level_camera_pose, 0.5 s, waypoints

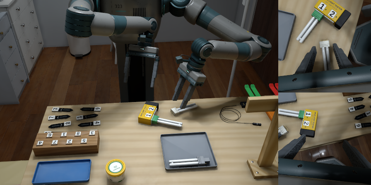R -21 728 1044, -17 86 -48, -95 -1 32, 118. L 156 777 956, -32 93 -16, -44 0 90, 53. Camera 837, -2 60 80, 100 3 0
R495682511483586452405499532118 L539694489468593484456500590053

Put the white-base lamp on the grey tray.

L535705487468593484456500590053
